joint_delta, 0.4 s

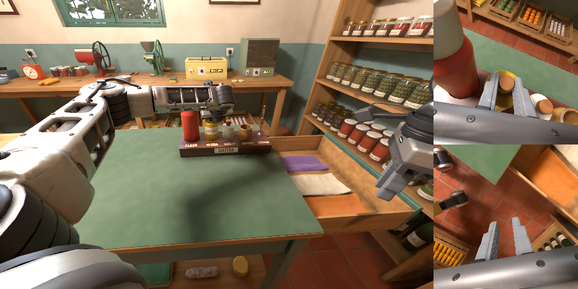R joints 114 24 -107 85 112 -87 -32, 480 -98 981, 0 -2 -100, 100 -2 0, 22. L joints 94 52 -99 84 42 -82 -89, 603 431 949, 48 60 -63, 79 -62 1, 23. Torso joints 343. Base. Head 35 34. Camera 111 51 1235, 67 48 -56, 58 -81 0

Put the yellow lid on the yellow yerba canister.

L507500506498512494488478 B500500500
